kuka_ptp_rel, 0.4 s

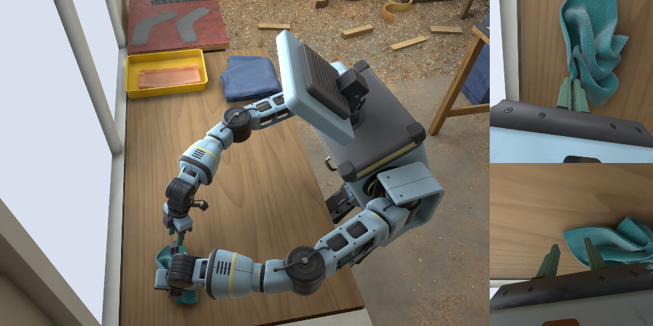R joints 115 -2 -97 43 -92 68 28, 682 12 44, 23 13 -97, -32 95 5, 44. L joints 115 23 -91 47 -82 66 -82, 726 194 65, 24 -27 -93, -93 21 -30, 4. Torso joints 380. Base. Camera 656 734 1198, -19 -63 -75, -96 29 0

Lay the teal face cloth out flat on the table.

R: PTP_REL {A1 -2.26, A2 -2.27, A3 -0.08, A4 -5.55, A5 -0.14, A6 -1.71, A7 -2.04}
L: GRIP(1.3)
